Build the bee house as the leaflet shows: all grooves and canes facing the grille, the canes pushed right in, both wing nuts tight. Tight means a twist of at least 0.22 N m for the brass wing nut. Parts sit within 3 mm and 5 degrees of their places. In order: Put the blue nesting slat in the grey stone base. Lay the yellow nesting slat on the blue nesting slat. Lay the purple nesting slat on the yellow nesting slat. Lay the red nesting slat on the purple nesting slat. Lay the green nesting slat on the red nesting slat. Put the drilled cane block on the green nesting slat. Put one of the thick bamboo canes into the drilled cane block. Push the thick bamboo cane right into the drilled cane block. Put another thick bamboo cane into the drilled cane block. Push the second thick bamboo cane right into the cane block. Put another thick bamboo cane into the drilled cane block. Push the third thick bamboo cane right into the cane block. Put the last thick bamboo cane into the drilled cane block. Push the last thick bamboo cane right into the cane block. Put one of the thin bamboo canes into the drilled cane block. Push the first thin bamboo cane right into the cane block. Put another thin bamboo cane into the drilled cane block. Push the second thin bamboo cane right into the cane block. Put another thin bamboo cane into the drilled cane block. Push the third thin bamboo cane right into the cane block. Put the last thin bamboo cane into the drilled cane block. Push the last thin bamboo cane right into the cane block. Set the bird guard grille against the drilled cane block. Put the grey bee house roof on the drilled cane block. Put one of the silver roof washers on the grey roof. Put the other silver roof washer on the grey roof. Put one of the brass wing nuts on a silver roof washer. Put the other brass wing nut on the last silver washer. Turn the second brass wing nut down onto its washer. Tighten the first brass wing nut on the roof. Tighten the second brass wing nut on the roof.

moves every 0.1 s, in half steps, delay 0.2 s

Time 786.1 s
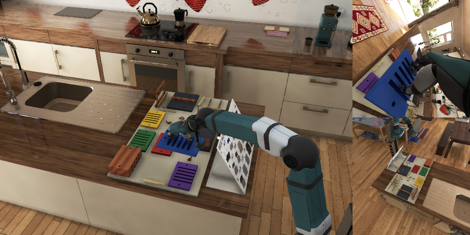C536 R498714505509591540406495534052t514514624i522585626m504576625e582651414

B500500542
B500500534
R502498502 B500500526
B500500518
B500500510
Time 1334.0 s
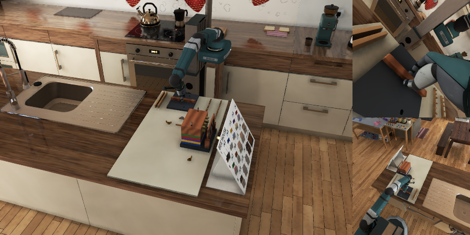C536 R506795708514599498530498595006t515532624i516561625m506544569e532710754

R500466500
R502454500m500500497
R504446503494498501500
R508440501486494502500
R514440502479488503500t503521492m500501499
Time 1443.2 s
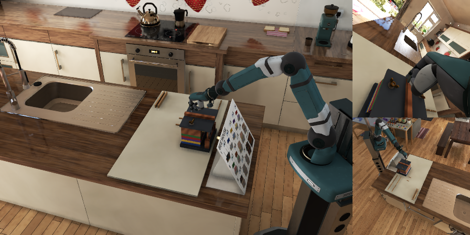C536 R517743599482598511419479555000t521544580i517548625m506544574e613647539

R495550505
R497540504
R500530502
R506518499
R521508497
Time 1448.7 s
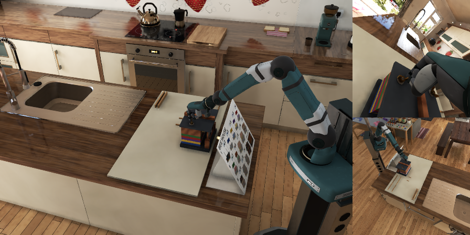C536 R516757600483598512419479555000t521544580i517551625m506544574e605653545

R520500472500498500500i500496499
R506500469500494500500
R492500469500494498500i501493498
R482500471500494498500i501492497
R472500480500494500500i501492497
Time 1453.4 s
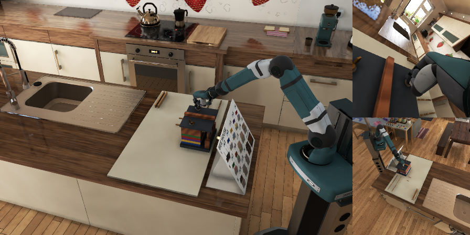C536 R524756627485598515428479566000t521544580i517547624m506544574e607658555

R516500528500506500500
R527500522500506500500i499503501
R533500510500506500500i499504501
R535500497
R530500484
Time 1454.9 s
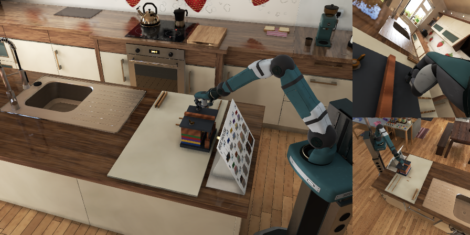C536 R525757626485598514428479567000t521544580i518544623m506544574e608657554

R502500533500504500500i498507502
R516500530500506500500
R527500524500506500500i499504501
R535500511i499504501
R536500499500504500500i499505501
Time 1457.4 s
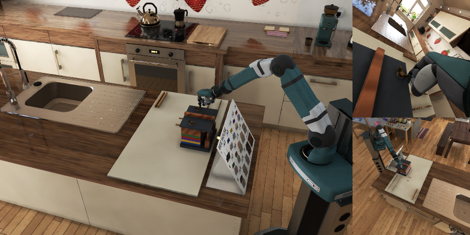C536 R531757632485598515432479571000t521544580i517552626m506544574e609658557

R486500472500494500500i500497499
R475500476500494498500
R469500488500494500500
R467500502500496500500i500501500
R470500514
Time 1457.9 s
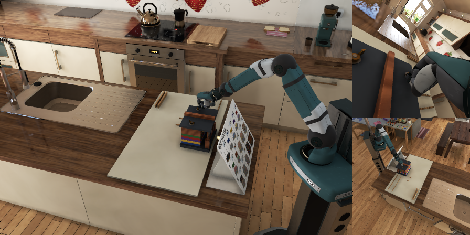C536 R529757625485598514429479567000t521544580i517547624m506544574e609656554

R477500523500500500500
R488500531500502500500i499503501
R499500534500504500500
R514500530500506502500
R527500524500506502500i499505502
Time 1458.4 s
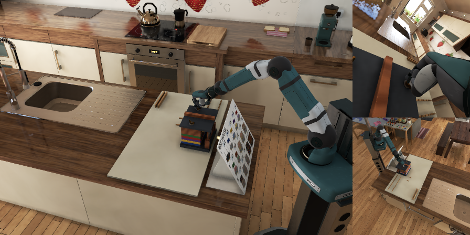C536 R523757629486598514428480567000t521543580i518543623m506544574e606660556

R535500513500506500500
R536500503i499505502
R532500488
R526500475
R512500469500498500500i500498499
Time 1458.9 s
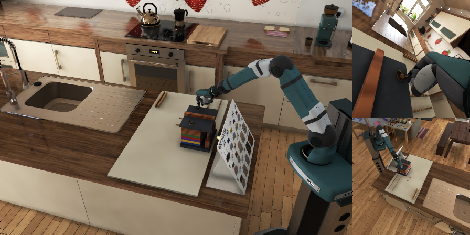C536 R530758633486598515432479570000t521544580i517552626m506544574e608659557

R500502468500496500500i500497499
R486500472500494500500
R477500479500494500500
R482500487i500499500
hold
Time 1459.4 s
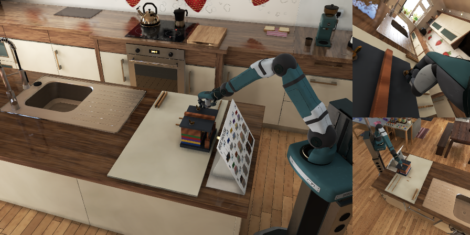C536 R530758626485598515430479568000t521544580i517548625m506544574e610656554

R500496500
R502490502
R502484502
R502478502
R502478502
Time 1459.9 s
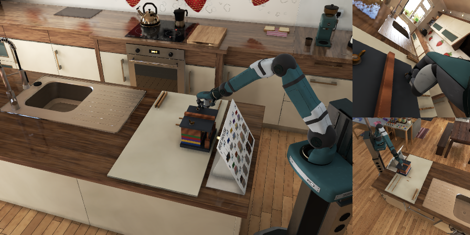C536 R529756625485598515429479568000t521544580i517547624m506544574e609655553

R502480500500500500500
R500488500
hold
hold
hold
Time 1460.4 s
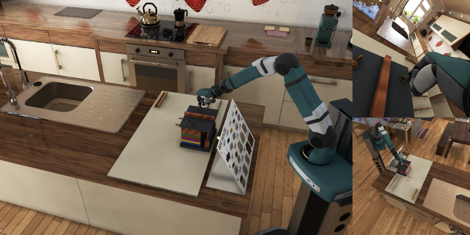C536 R529752625485598515429479568000t521544580i517548624m506544574e611653552

hold
hold
hold
R502502500
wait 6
Rt506509506i501507502m499494498
hold
Rt506509505i502507502m500494499
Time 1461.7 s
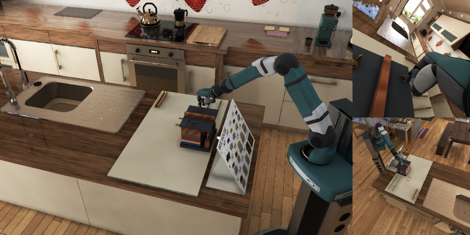C536 R530752625485598515429479568000t521544580i517548624m506544574e611654552

Rt506509505i503504501m500496501
Rt506509504i503502500m500497503
Rt505509504
Rt505508504i501496499
Rt505507504i500494498
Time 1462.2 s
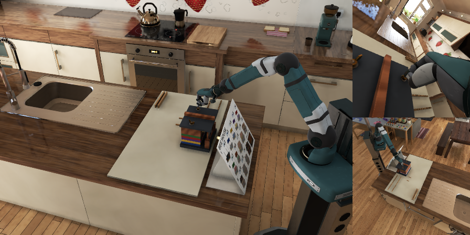C536 R530752625485598515429479568000t531557589i521559627m506535575e611654552

Rt505503506
Rt505500508
Rt505497508i500497498
Rt505497506i500497498
R500498500t504498504i500497498
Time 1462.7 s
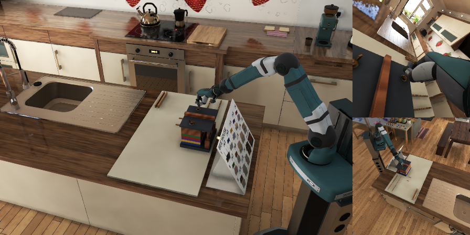C536 R530752625485598515429479568000t539565598i521553625m506535576e611654552

R500496502494504499500t504499503i500496497
R500494502488508498500t503499503i499496497
R501492504478516499500i499496497
R501488506468522498500t502499502
R501486506462528495500
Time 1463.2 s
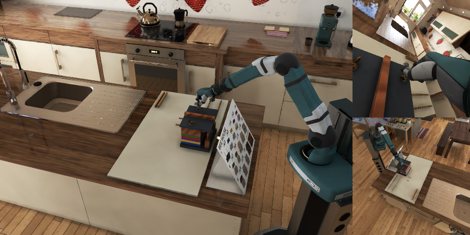C536 R530752625486598511431483570000t546561606i521547621m506535576e611654552

R501486508461532493500t501499502
R503488508463532493500
R503492506467532491500t500499502
R501494504475526493500
R501498504481520493500t500499501
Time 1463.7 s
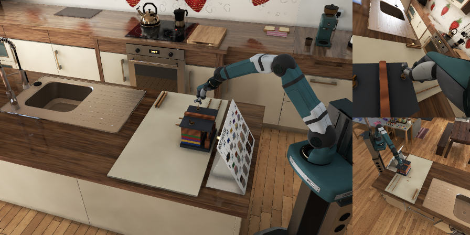C536 R530748626490598481452512587000t548560609i520545619m506535576e609657556

R501502504483518494500t500499501
R501504504481520493500
R501506504475528491500
R501510504472534486500
R503516506470538484500
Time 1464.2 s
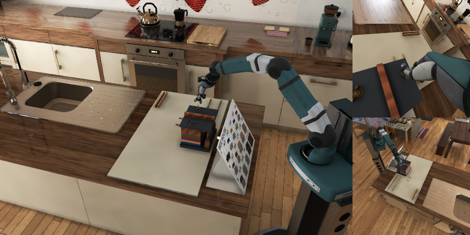C536 R530748626490593464473533591000t548558611i520545619m506535576e606662560

R503520504470540482500t500499501
R503520504474538480500
R502518502478534483500
R502514500486524486500
R500508500491514491500
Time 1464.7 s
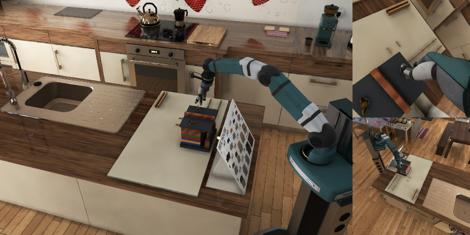C536 R531752627486582444511557582000t548557611i520545619m506535576e599677568

R500502500495506495500
R500500500498502498500
R500500500
hold
hold
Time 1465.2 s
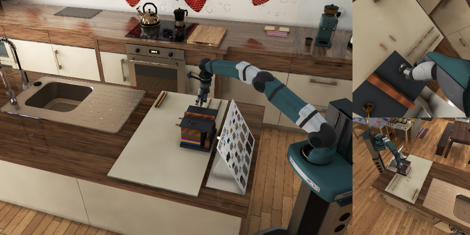C536 R531754627485578440525562574000t548557612i520545619m506535576e596685571

R498504500500496500500
R496508499500492502500
R496516497502490502500
R496522497502490502500
R498520500
R500518500500502500500
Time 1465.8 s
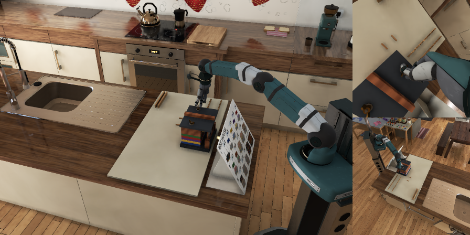C536 R531755627487579439522562575000t548557612i520545619m506535576e596686571

R500510498500510500500
R501504496500518500500
R499500496500526498500t499499500i501501501
R499500494500532498500t500496501
R499500494500536498500t500492502i501502501
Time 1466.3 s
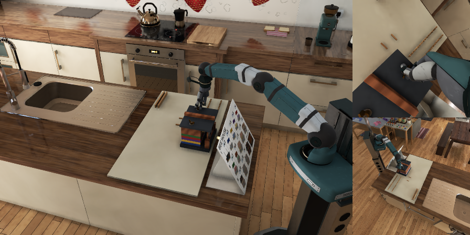C536 R530759626484579441525561575000t548557612i520545619m506535576e596686571

R497500494500536498500t500492502
R497500494500536498500t500494502
R495500493500538498500t500500499i499501500
R495500493500538498500t499508497i499500500
R495500495500536498500t499509497
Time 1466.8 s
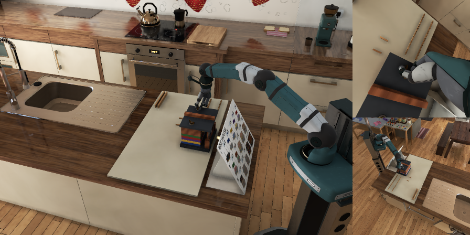C536 R530759625467579448548561563000t549549614i521546620m506535576e596682569

R495502495500536498500t499510497i499498499
R495502495501536496500t498512494i500497499
R495500495499536496500t498511495i500496499
R495500495499538496500t498507497i501497499
R497498496499538494500t499501499
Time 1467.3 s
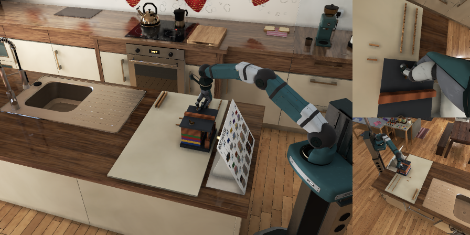C536 R528759625455580461566559545000t549556611i520546620m506535576e596680567

R496498497499536494500t500494502i501500499
R496500497497536492500
R494498497495536489500t500499501i500503501
R492498499496534487500t499501500i499505502
R492498501496534487500t499500500i499506503
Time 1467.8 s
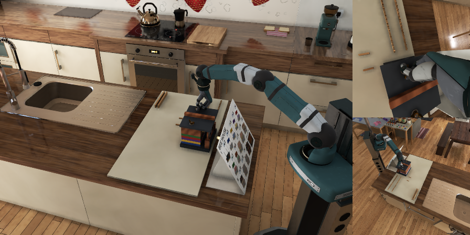C536 R526759624448582477581556519000t549558610i521543618m506535576e594682567

R494500501499532490500t500498501i499505503
R496500499503528494500t500497501
R498500500504520499500t500497501i500498500
R498502500502514498500
hold
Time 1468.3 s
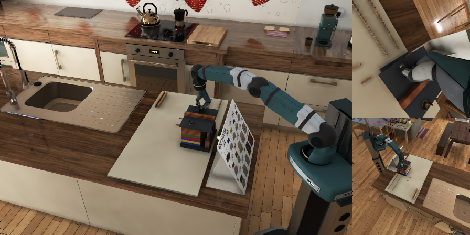C536 R525759624452587491587548491000t550554612i520550622m506535576e590690568

hold
Rt498510496i501495497
Rt497513494i501494496
Rt497515493i500493496
R500500500500504500500i499492495
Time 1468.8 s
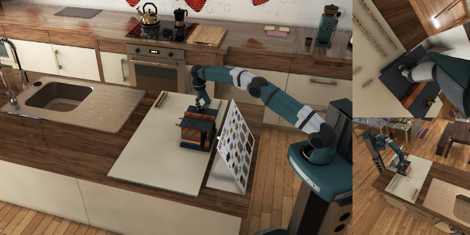C536 R525759624452588496587547484000t550552612i520548622m506535576e590690568

R500500500502510500500t498506497i499493495
R498500498504518499500t499499500i499496497
R498498498504524499500
R498500500508528503500
R496500497513530508500
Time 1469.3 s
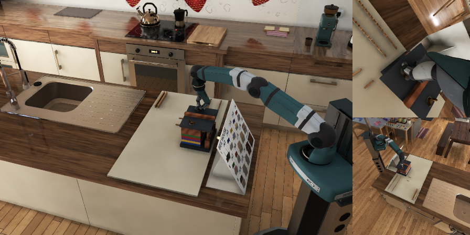C536 R524759625452588501586547479000t549561608i520541616m506535576e590690568

R498500498515526512500
R498500498514520514500
R500498498511516512500
R500498498505510507500
R500500498502504502500
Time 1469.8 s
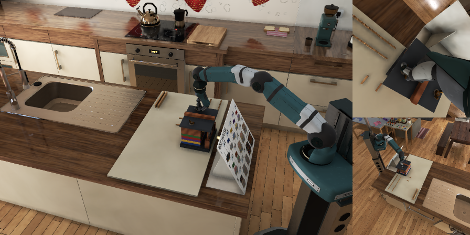C536 R523760625448583522575556466000t550559609i519540616m506535576e593680564

hold
R500498500500502500500
hold
hold
hold
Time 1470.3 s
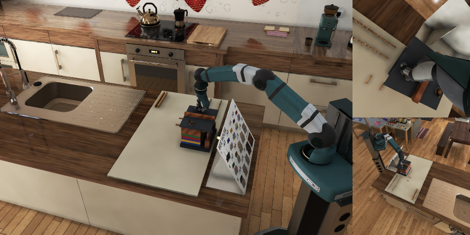C536 R523760626447581526572559464000t550558609i519540616m506535576e593678563

hold
R500498498498494498500
R502498498495488493500
R502498500489482488500
R502498500486476486500t500500501i500507505
R502498500487478488500t499498500i500510506
